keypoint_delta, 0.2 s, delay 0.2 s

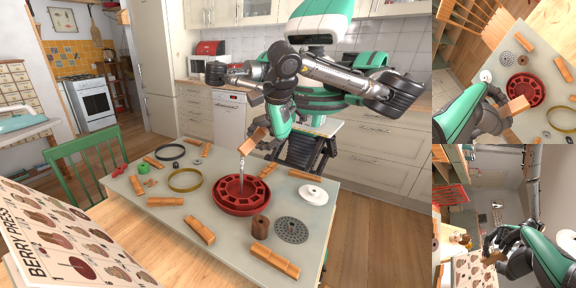R 147 220 542, -71 46 -53, 25 -55 -80, 24, tips 15 26 124, 24 66 126, 6 66 125, -10 40 66, -22 39 60. L 103 241 501, -44 66 61, -65 -70 30, 23, tips 16 -28 124, 23 -66 125, 7 -65 125, -10 -43 56, -22 -42 51. Base. Camera 595, -1 45 89, 100 3 0

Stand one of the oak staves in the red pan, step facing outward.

R496503497503493489496507511t500506500i500490500m500492500r500500500l500500500 L501500500509510496490489505t501485496i499508498m500507497r500500500l501501500 B500500500
